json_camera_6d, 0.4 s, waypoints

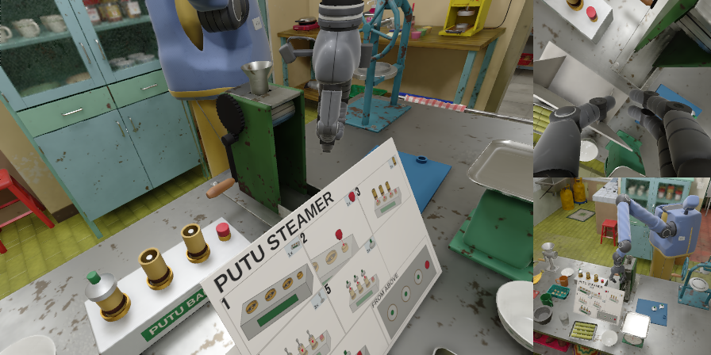R 113 -79 503, 6 77 64, 25 -63 73, 21, tips 0 -22 176, 15 21 178, -15 20 178. Base. Camera 529, -11 -80 -59
{"arm": {"position": [0.113, -0.079, 0.503], "rotation": [-0.965, -0.117, 0.234, 0.254, -0.630, 0.734], "gripper": 0.021, "thumb": [0.000, -0.022, 0.176], "index": [0.015, 0.021, 0.178], "middle": [-0.015, 0.020, 0.178]}, "base": [0.000, 0.000, 0.000]}

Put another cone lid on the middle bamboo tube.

{"arm": {"position": [0.223, -0.159, 0.571], "rotation": [-0.996, 0.091, -0.015, -0.069, -0.630, 0.773], "gripper": 0.021, "thumb": [0.000, -0.023, 0.176], "index": [0.015, 0.021, 0.178], "middle": [-0.015, 0.020, 0.178]}, "base": [0.000, 0.000, 0.000]}
